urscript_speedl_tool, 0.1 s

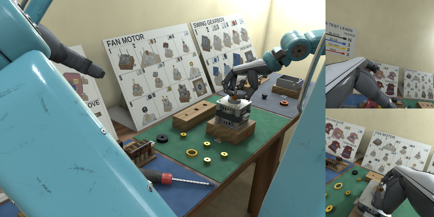R 219 368 836, -33 89 -31, -74 -4 68, 6, tips 18 32 107, 18 61 108, 7 45 62. L -130 112 371, 33 50 80, 89 13 -44, 96, tips 15 12 123, 21 -106 124, 4 -106 125. Base. Camera 484, 1 43 90, 100 -2 0

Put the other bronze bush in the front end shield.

speedl(in_tool([0.000, 0.000, 0.000, 0.00, 0.00, 0.00]), a=5) # right
rq_move(255) # right
set_thumb([0.000, 0.000, 0.000]) # right
set_index([0.000, 0.015, 0.010]) # right
set_middle([0.000, 0.000, 0.000]) # right
speedl(in_tool([0.000, 0.000, 0.000, 0.00, 0.00, 0.00]), a=5) # left
rq_move(0) # left
set_thumb([0.000, 0.000, 0.000]) # left
set_index([0.000, 0.000, 0.000]) # left
set_middle([0.000, 0.000, 0.000]) # left
set_base([0.000, 0.000, 0.00])
